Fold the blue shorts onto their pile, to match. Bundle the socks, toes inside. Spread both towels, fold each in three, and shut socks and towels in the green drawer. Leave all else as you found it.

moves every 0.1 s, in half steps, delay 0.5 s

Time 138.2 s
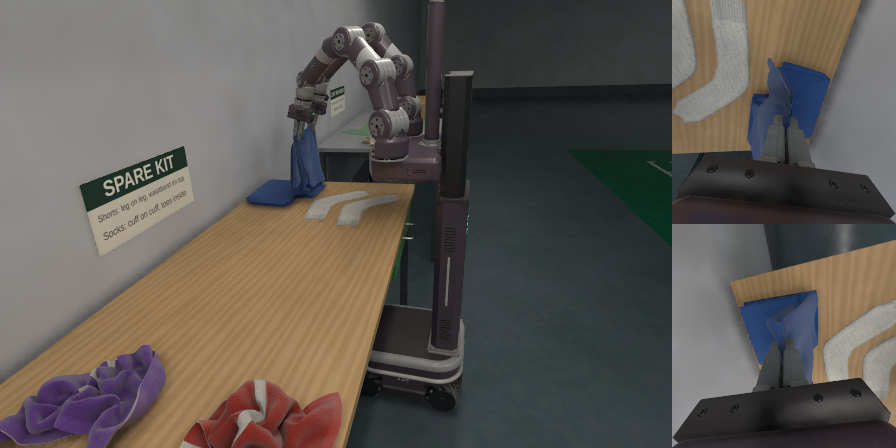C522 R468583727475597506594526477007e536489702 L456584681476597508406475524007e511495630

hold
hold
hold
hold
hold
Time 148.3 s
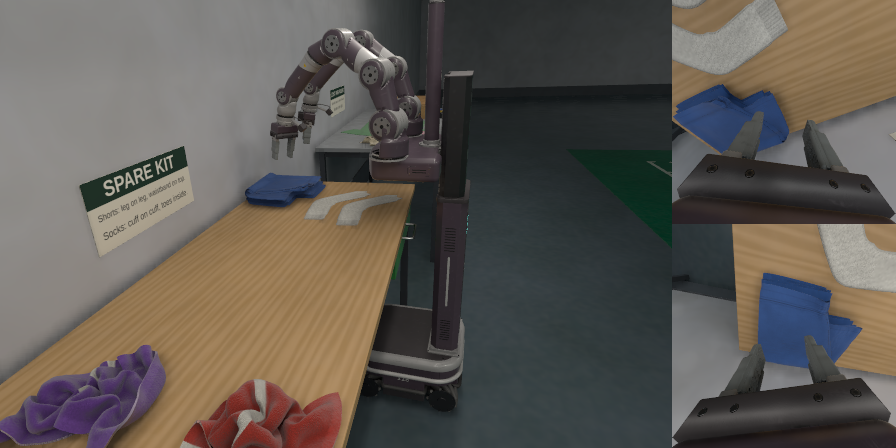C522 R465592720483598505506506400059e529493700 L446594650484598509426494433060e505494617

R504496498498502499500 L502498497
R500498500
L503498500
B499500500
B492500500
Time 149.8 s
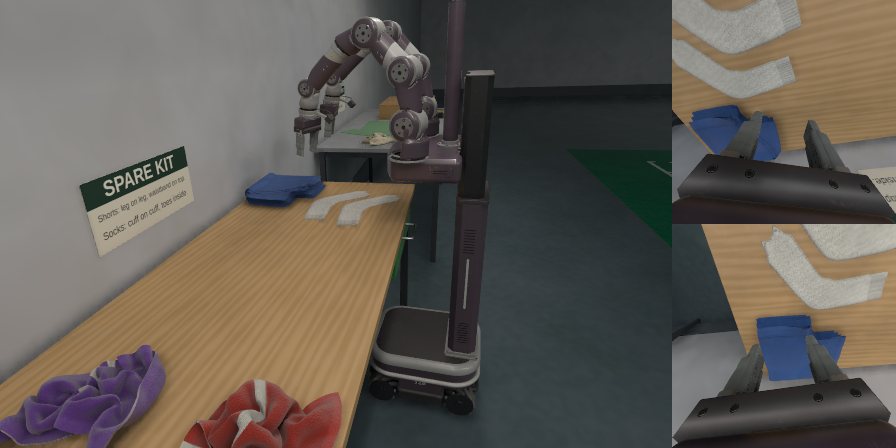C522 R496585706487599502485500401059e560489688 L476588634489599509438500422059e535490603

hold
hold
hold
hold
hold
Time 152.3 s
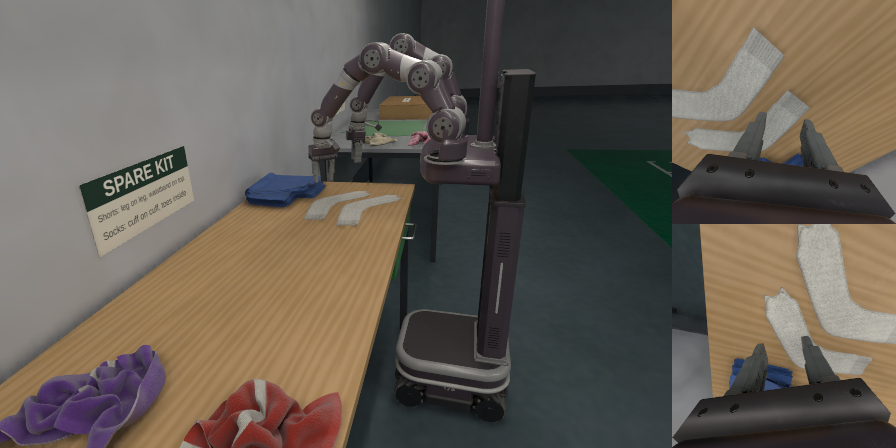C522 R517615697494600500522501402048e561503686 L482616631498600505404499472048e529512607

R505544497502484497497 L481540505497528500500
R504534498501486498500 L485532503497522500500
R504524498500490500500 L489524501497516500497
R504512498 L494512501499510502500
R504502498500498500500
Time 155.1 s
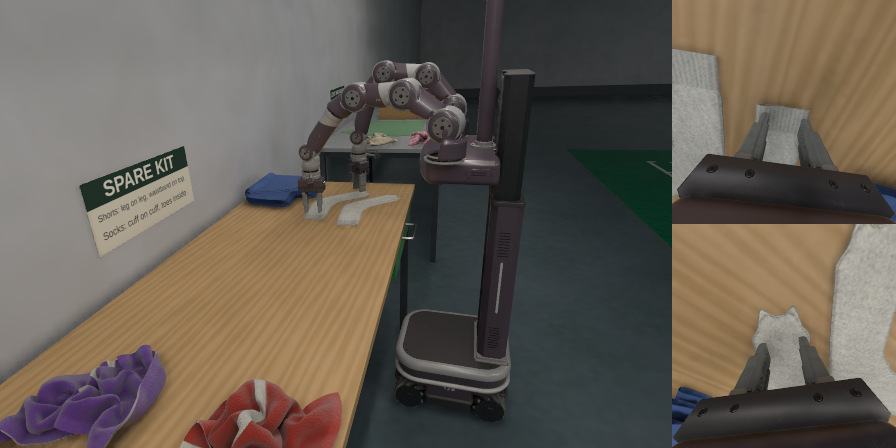C522 R519646698500600500548500413041e546526691 L472646634500600500402500518041e516539614

hold
R502500501 L501502498
R502502501 L501504498
R501504498 L503504500
R501504498 L503502500
R503504500 L501504498
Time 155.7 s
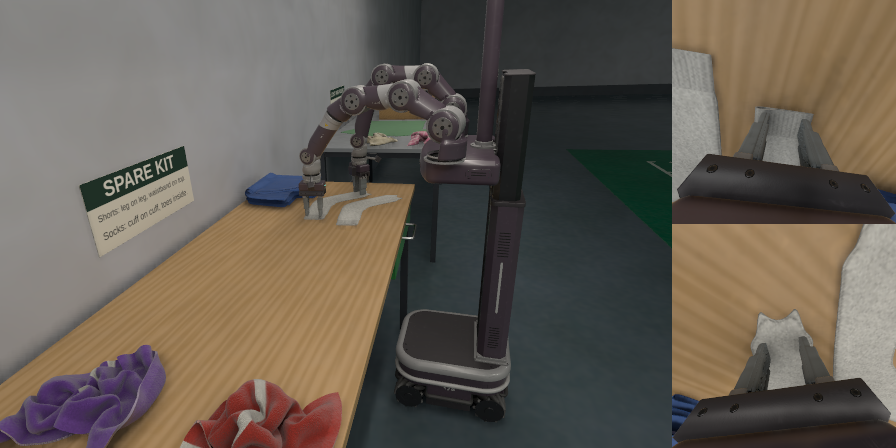C522 R520648698500600500549500413041e546527691 L472648634500600500402500518041e516540614

R503504500 L501504498
R501502498 L501504498
R501502498500500500494 L503504500500498500494
R501504498
R501504498 L503504500
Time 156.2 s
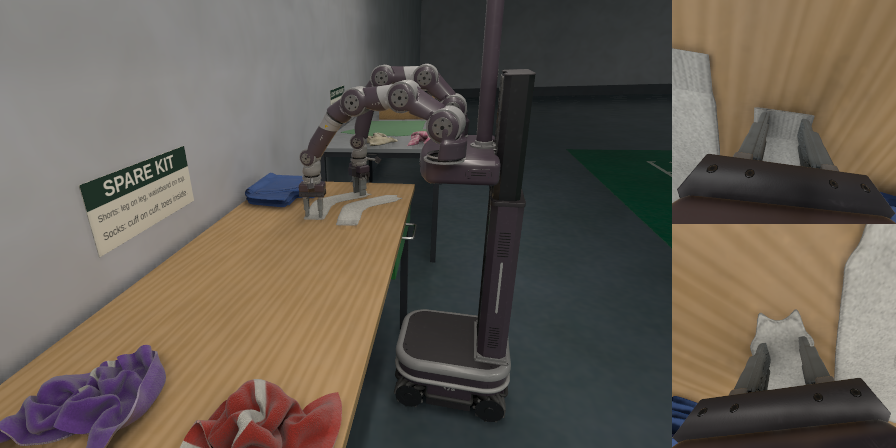C522 R520649698500600500549500413041e545528691 L472650634500600500402500518041e516541614

R501504498500500500497
hold
L501504498
hold
hold
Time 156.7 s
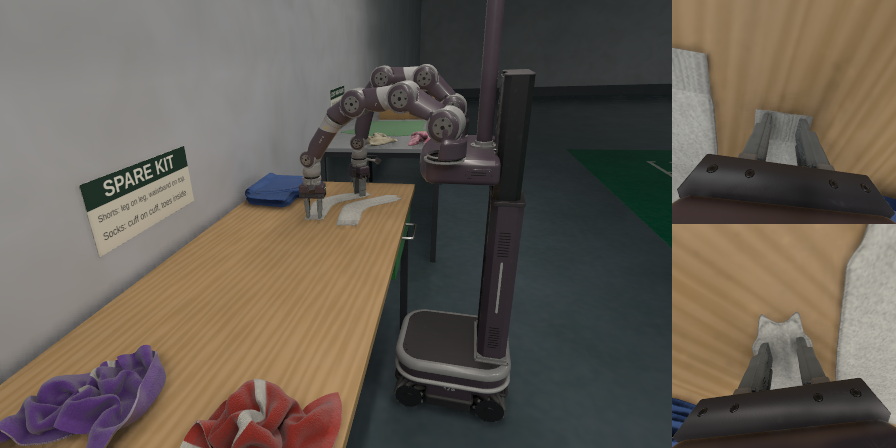C522 R520650698500600500549500413035e545529691 L472651634500600500401500517035e515542614

hold
R503502500500500500503
hold
R501504498500500500497
hold
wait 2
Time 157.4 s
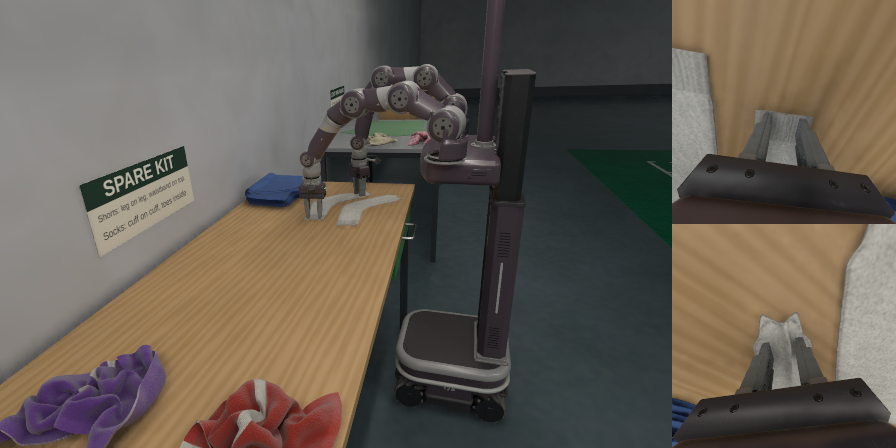C522 R520650698500600500549500413035e545529691 L472651634500600500401500517035e515543614

hold
hold
R503502500500500500503
hold
R501504498500500500497
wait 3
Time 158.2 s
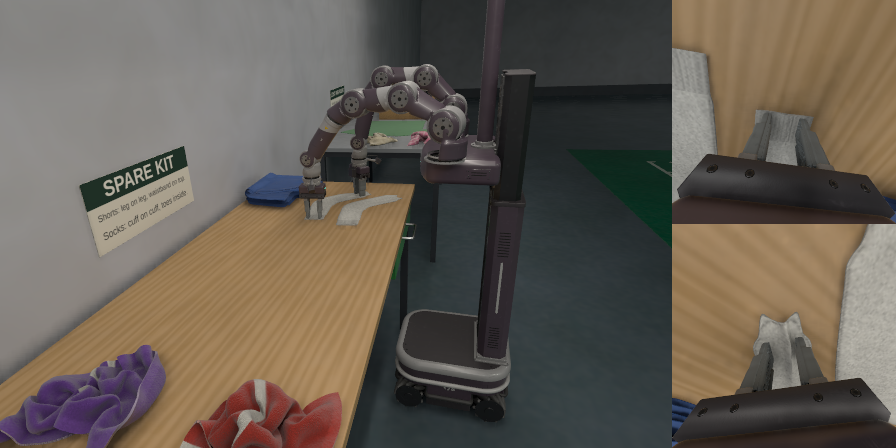C522 R520650698500600500549500413034e545529691 L472651634500600500401500517035e515543614

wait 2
R502502501500500500503
hold
R501504498
R501504498500502500497
hold
R501504498500500500500
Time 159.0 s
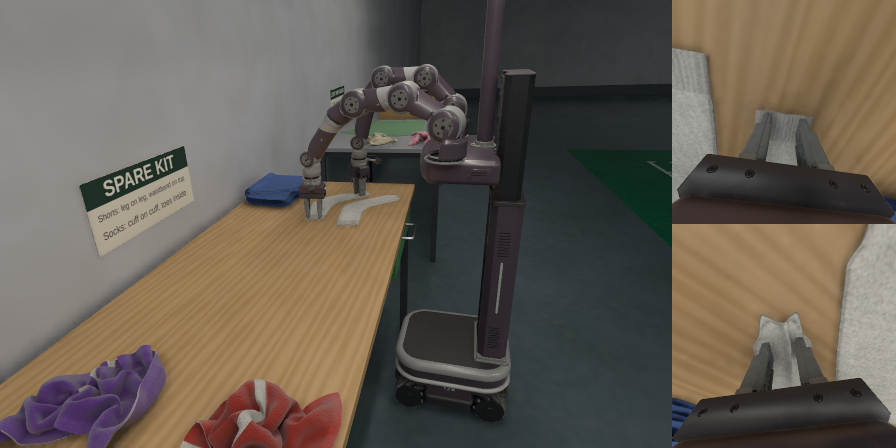C522 R520650698500600500549500413033e545529691 L472651634500600500401500517035e515542614

hold
hold
R501502498
R501502498500500500503
R501504498
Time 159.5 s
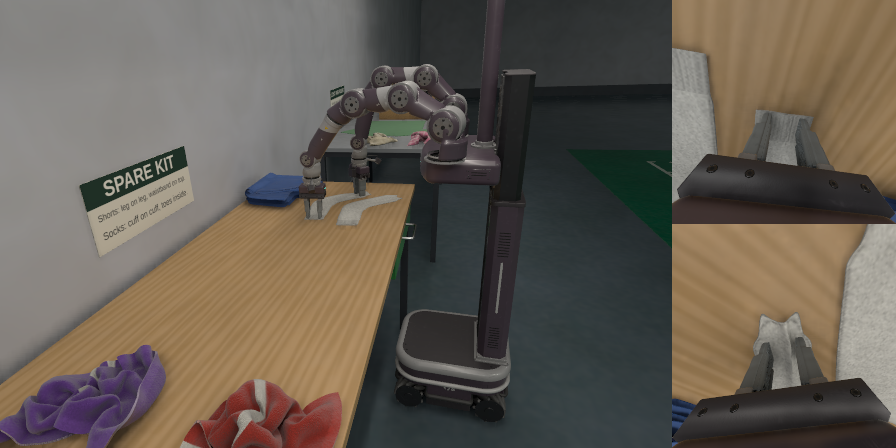C522 R520650698500600500548500412033e545529691 L472651634500600500401500517035e515542614

R501504498500500500497
hold
hold
hold
hold
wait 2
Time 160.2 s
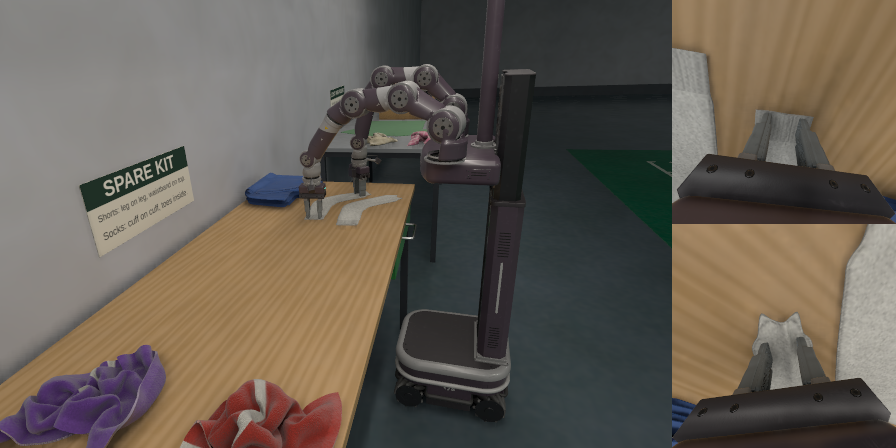C522 R520650698500600500548500413033e545529691 L472651634500600500401500517035e515542614

R503502500500500500503
hold
R501504498
hold
R501504498500500500503
R503504500500500500497
hold
R503504500500500500495 L501506498502500501493
L501504498
hold
L503504500500500500497
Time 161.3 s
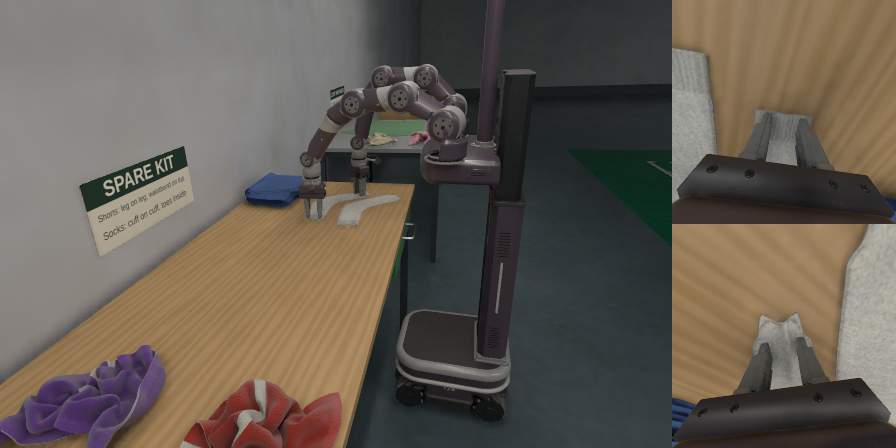C522 R520650698500600500549500413033e545529691 L472651634500600500401500517035e515542614

hold
hold
R501502498500500500493 L503504500500500500496
hold
R503504500 L501504498500500500497
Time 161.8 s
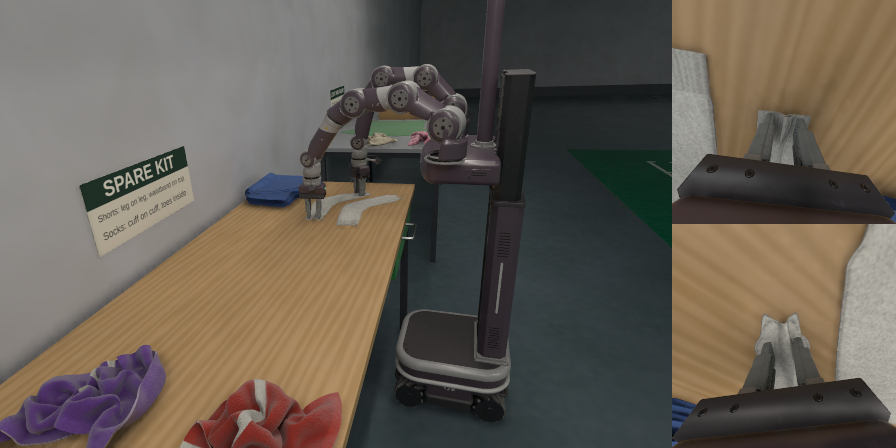C522 R520650698500600500549500413028e545529691 L472651634500600500401500517026e515542614

R503504500500500500504
hold
R500504500500500500497
hold
hold
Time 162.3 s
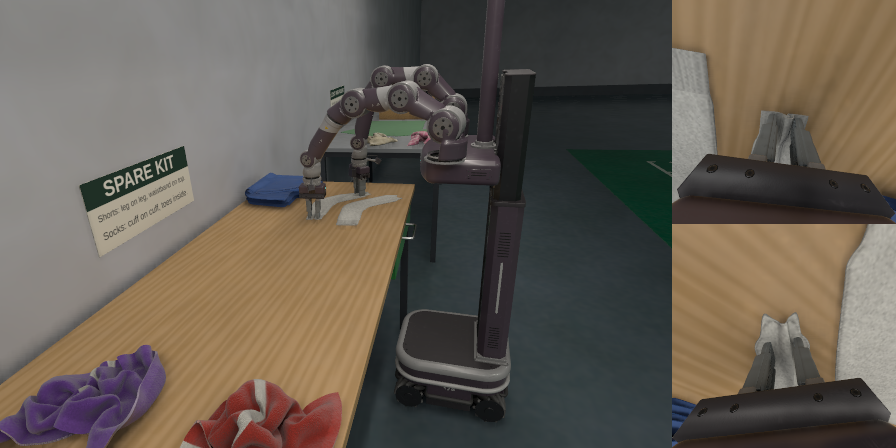C522 R520650698500600500549500413028e545529691 L472651634500600500401500517019e515542614

R501504498500500500495 L501504498500500500495
hold
R503504500500500500497
hold
R503502500500500500494 L503506500500500500493
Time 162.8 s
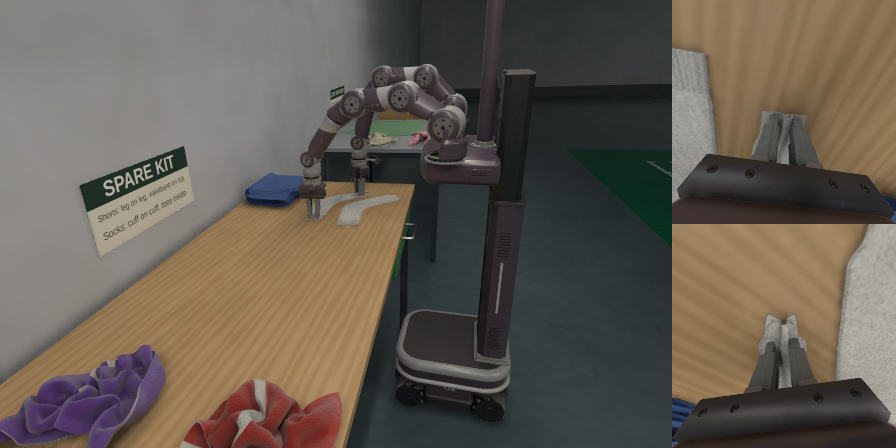C522 R520650698500600500549500413019e545529691 L472651634500600500401500517019e515542614

R503504500500500500494 L503504500500500500493
L503504500501500498495
hold
hold
hold
